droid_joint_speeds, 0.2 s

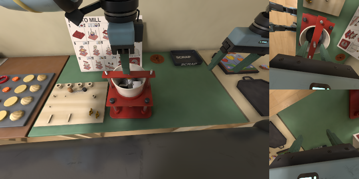R joints 139 69 -88 116 -74 105 -120, 420 -347 223, 0 -1 -100, 18 98 -1, 81. L joints 140 15 -84 99 113 -98 -4, 417 7 260, -1 0 -100, 100 -1 -1, 41. Torso joints 382. Base. Head -4 56. Camera 194 -5 451, 55 -4 -83, -7 -100 0

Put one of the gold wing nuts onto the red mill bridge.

[0.00, 0.00, 0.00, 0.00, 0.00, 0.00, 0.00, 0.26, 0.28, 0.34, -0.12, 0.31, 0.28, 0.05, 1.11, 0.63, 0.000, 0.000, 0.000, 0.00, 0.00, 0.00]
